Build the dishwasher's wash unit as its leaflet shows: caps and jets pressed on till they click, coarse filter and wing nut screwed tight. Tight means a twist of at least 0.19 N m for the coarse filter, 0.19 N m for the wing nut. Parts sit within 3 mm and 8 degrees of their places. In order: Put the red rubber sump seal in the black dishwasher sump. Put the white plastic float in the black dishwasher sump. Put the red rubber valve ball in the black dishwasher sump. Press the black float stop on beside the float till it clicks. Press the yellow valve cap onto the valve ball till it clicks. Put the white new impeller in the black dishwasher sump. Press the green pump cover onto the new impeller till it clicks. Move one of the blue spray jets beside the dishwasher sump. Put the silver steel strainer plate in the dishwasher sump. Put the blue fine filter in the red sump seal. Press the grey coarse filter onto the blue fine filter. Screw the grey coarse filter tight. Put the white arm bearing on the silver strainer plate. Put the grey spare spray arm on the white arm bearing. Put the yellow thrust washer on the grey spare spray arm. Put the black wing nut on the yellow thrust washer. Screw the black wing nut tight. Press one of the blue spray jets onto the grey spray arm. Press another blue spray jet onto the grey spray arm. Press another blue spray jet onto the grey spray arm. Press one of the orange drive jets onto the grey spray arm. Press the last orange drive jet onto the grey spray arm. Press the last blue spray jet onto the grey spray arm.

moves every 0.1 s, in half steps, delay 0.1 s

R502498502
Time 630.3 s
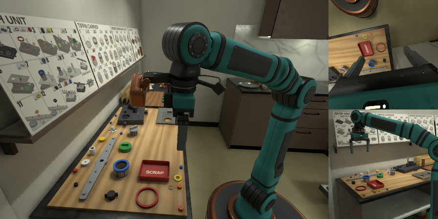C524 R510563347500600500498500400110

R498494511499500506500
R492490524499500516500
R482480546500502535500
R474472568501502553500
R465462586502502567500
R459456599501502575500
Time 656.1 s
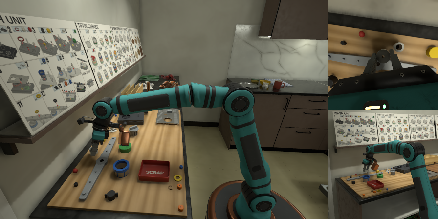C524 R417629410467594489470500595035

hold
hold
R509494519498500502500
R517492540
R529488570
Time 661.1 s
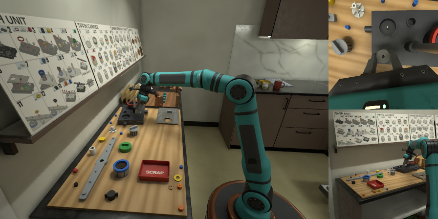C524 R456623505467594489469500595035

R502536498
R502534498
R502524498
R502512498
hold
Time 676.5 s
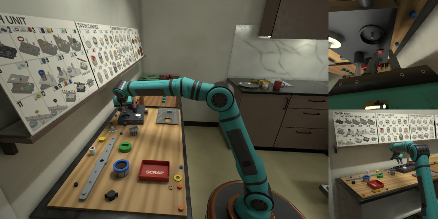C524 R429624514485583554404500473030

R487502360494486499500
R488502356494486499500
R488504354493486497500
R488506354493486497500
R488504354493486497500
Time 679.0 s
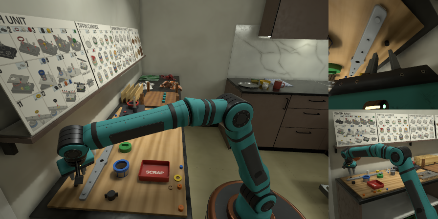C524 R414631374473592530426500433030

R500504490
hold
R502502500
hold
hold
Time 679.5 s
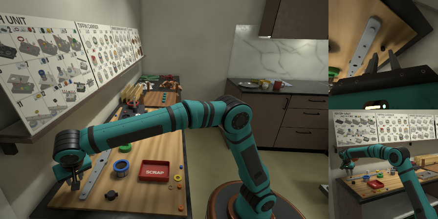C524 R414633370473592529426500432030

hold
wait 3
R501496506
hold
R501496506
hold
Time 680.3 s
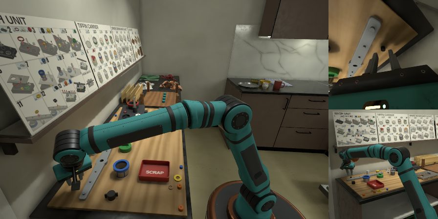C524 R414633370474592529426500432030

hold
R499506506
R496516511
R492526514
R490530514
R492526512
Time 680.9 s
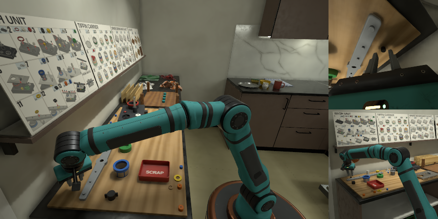C524 R413636372474592529426500432030

R496520509
R497512507
hold
hold
hold
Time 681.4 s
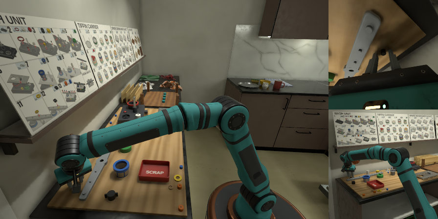C524 R411640373474592529426500432030

R502498502500498500478
hold
hold
hold
R502490502
R502478502
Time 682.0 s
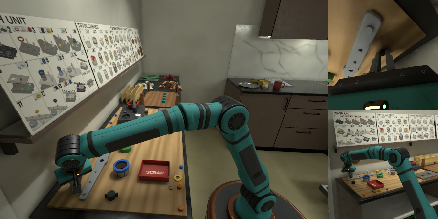C524 R412640373473592529427500432014

R506468511
R511464526
R516468544
R521474561
R526480577
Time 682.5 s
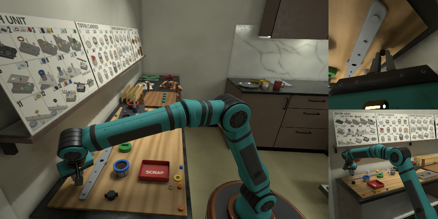C524 R413635377473592529427500432014

R530480588
R530484588
R526484577
R518488556
R512492532
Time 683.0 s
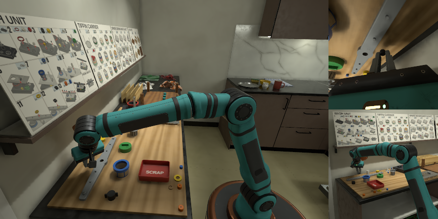C524 R418632393473592528427500432014

hold
hold
hold
hold
R506494521
R514492542
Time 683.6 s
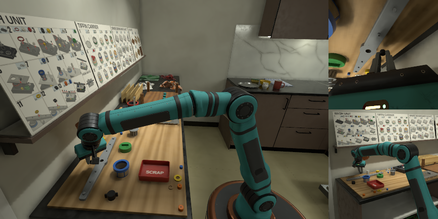C524 R419631396473592529427500432014

R524486577
R535482601
R540480621
R544478632
R545478636
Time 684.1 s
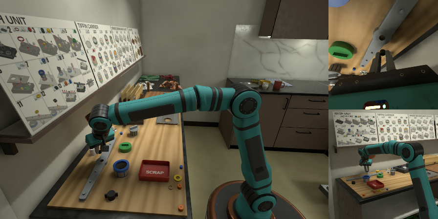C524 R425629413473592528427500432014

R545478638
R545478638
R547478636
R547476636
R547478636
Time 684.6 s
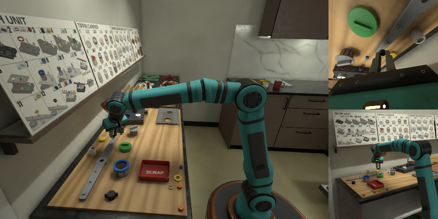C524 R434625441473592528427500432014

R545478638
R545478638
R545478638
R547476636
R547476636
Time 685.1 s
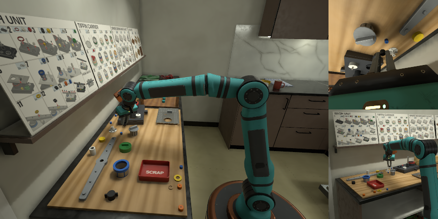C524 R443621469473592528427500432014

R547476636
R545478634
R544478630
R539482615
R533486594
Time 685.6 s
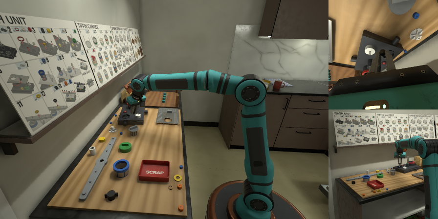C524 R452617496473592528427499432014

R524494565
R515500538
R507504517
R503504506
R502502502
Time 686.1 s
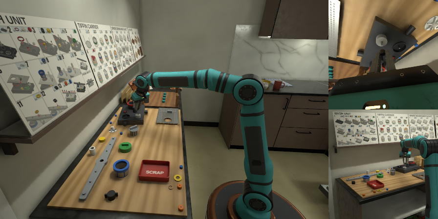C524 R456617507473592528427500432014

hold
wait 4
R503498495
R503498493
hold
R501496496
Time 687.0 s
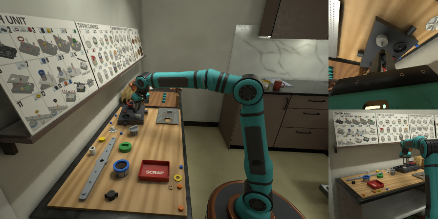C524 R456617507473592529427500432014

hold
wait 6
R502510498
R502524498
R502530498
R502526498
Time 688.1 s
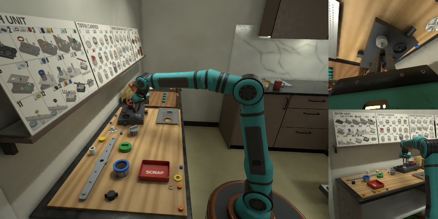C524 R456619507473592529427500432014

R504520497
R504518497
R502516498
R502512498
hold
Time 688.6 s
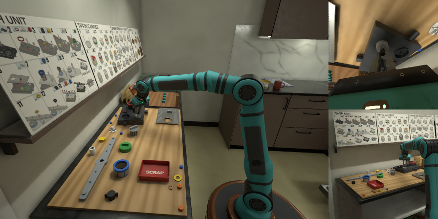C524 R456624507473592529427500432014

R502504498
hold
hold
R502502498
R502498498
R502496498
R502494498
R502492498
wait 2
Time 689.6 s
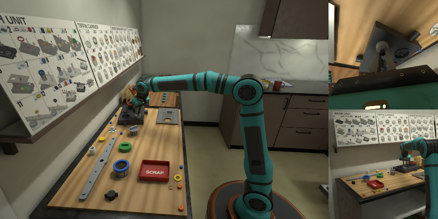C524 R456625507474592528427500432014

R502492498500502502515
R502492498500502502511
R502494498500500500500
hold
R502490500
R502476498
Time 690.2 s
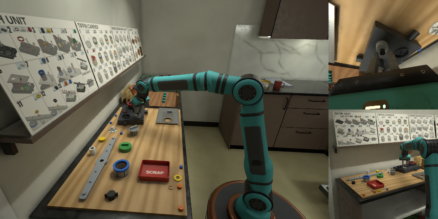C524 R456624507473592529427500432025

R496464489502502502500
R487462476502506502500
R476472458505510503526
R465484441505514505500
R454498425507516507500
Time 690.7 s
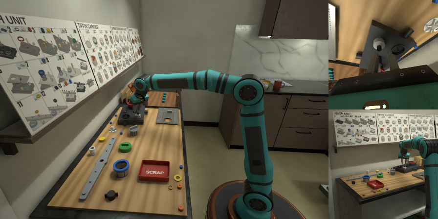C524 R454619504474592530425500434026

R443510411507520507500
R435522400509522506500
R432528396509524506500
R432530394512524508500
R434530394512524508500
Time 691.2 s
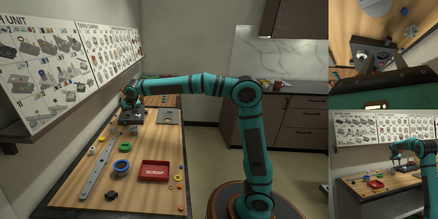C524 R443621489474589538417500444051

R434532392511524506500
R432534392509524506500
R432532394509524504500
R433530398509524504500
R439524407507524503500
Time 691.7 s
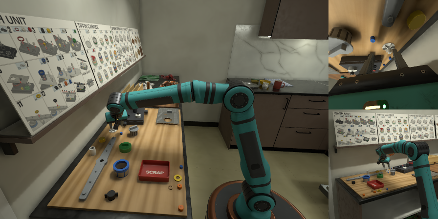C524 R428629466479584550408500461051

R447520422504522501500
R461514444500518500500
R475510464500512500500
R486506480
R492504489
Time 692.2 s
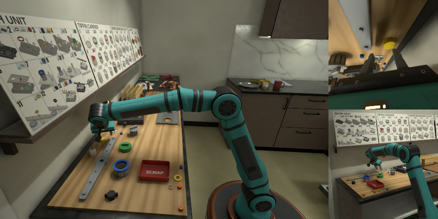C524 R417633451486582555403500474051

R497502494500502500500
hold
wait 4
R502498502
hold
hold
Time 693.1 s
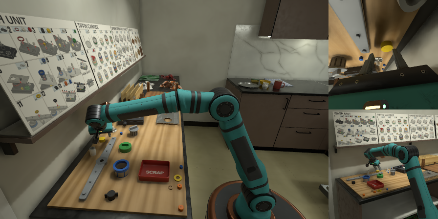C524 R416634450486582555403500476051

R502496502
hold
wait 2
R492502501
R484506501
R480514502
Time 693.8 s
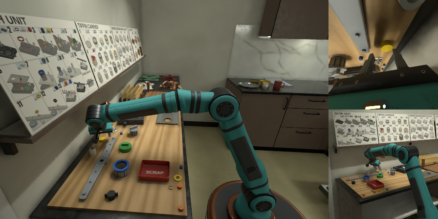C524 R416634450486582555403500476051

R484518501
R490520500
R496518501
R498512500
hold
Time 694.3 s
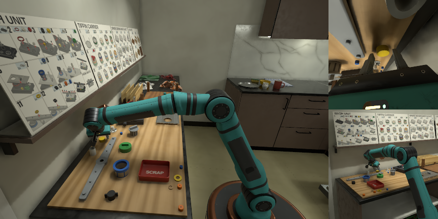C524 R413638451487582555403500476051

hold
R502498500500500500474
hold
hold
hold
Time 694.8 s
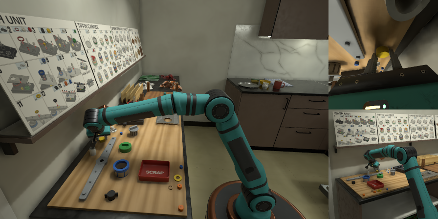C524 R413639451487582555403500476034

R502496500
R502486500
R505476503
R511468514502498502500
R518466531505496503500
R525470548507496503500
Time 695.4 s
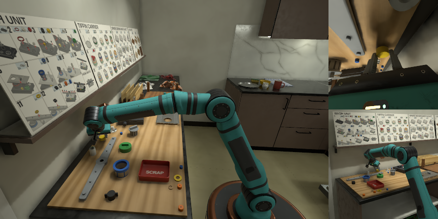C524 R413636452486582555403500475034

R531474561509496503500
R534472575509496503500
R535468583
R530468576504498501500
R525474560
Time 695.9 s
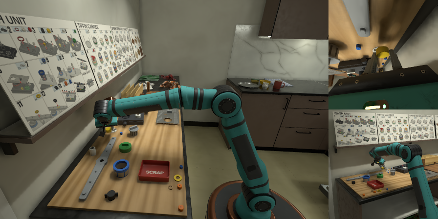C524 R419630466483579559404500473034

R517484538
R509490519
hold
hold
hold
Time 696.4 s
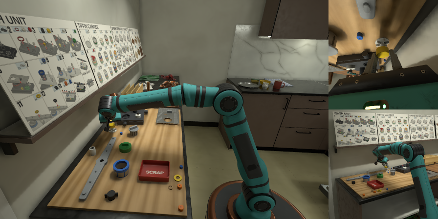C524 R422628472483579559404500472034

R505494517
R511492537
R517486570498502500500
R521482594498504500500
R525478615498506500500
R525478626498506500500
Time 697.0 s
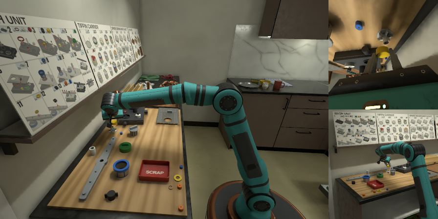C524 R424626481483579559404500473034

R524478632498508500500
R524480632498510498500
R522484630496510499500
R520486622496510499500
R515494605496510499500
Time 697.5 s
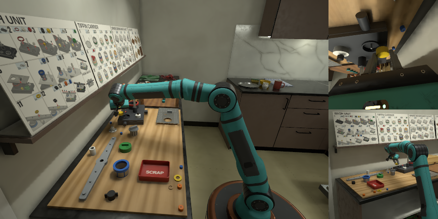C524 R428623507487581558402500479034

R509498584498510498500
R506500558498508500500
R504500536
R504500520
R501500508500502500500
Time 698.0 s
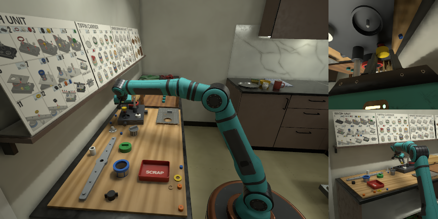C524 R430623524491582556401500485034

hold
R502498500
hold
hold
hold
hold
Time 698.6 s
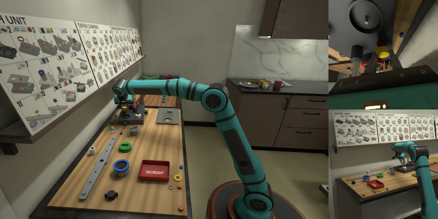C524 R430623526492582556401500485034

R501496496
hold
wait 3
R502506498
R502514498
R502518498
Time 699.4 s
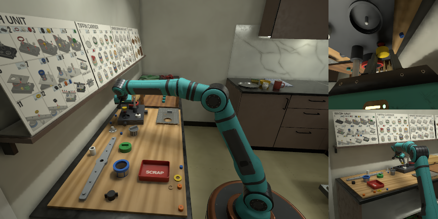C524 R430624525492582556401500485034

R502518498
R504516497
R502514498
R502512498
R502512498
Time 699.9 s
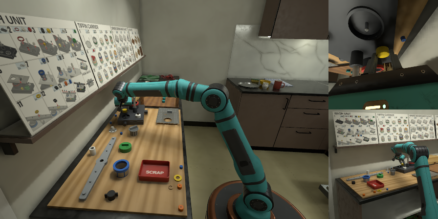C524 R430628525492582556401500485034

R502512498
R502514498
hold
hold
R502512500
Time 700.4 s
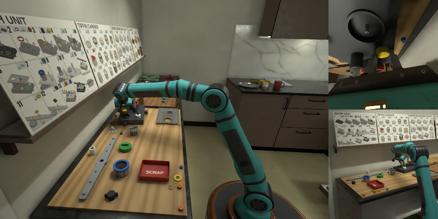C524 R430629525491582557401499485034

hold
hold
R502508500
R502502500
R502498500
R502494500
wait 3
R502492498500500500514
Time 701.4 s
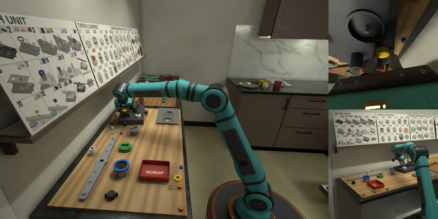C524 R430629525491583556401500485034

R502492498500500500511
hold
hold
R502490500
R502476500
R502466489500496500500
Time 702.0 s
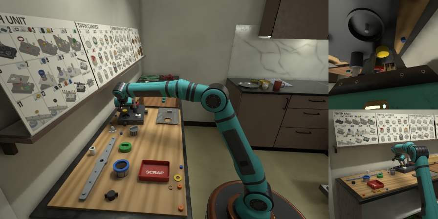C524 R430628525492583556401500485045

R499464474498492500500
R498470454498486498487
R495478438496482499500
R491490416491476497500
R485498397489470498500
